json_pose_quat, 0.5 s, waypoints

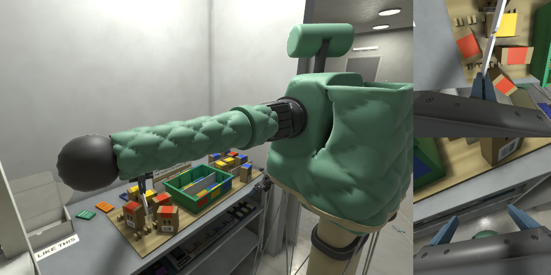R 383 -97 37, 57 0 -82, 0 -100 0, 110. L 527 583 223, 1 1 -100, -18 -98 -1, 3. Base. Camera -340 812 769, 78 -55 -31, -58 -81 -1
{"right": {"position": [0.383, -0.097, 0.037], "rotation": [0.001, 0.954, 0.000, 0.300], "gripper": 0.110}, "left": {"position": [0.527, 0.583, 0.223], "rotation": [0.003, -0.996, 0.089, -0.002], "gripper": 0.003}, "base": [0.000, 0.000, 0.000]}

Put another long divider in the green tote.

{"right": {"position": [0.382, -0.097, 0.037]}, "left": {"position": [0.538, 0.384, 0.219], "rotation": [0.000, -0.923, 0.384, 0.001], "gripper": 0.000}}
